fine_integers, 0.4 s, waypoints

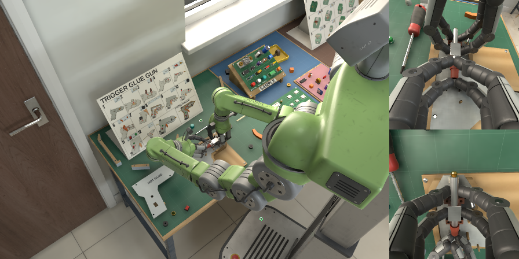R 437 -100 787, 1 5 -100, -97 26 1, 5, tips 19 -10 146, 18 11 146, -18 15 145, -18 -15 146. L 461 -28 800, -30 -77 -56, -95 27 14, 0, tips 18 5 146, 18 -7 147, -18 -7 146, -18 9 146. Base. Camera 14 621 2009, 35 -46 -81, -80 -60 0
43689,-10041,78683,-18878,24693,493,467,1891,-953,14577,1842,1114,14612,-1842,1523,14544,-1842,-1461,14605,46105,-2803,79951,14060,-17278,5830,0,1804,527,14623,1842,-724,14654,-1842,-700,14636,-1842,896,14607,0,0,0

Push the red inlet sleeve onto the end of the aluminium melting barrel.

43778,-9774,78584,-18845,24647,574,0,1886,642,13780,1742,-1366,13331,-1942,-1049,13266,-1742,1155,13322,45711,-3721,79652,14025,-17198,5861,17,1803,182,14464,1842,-225,14404,-1842,-102,14437,-1842,234,14422,-3,-2,0
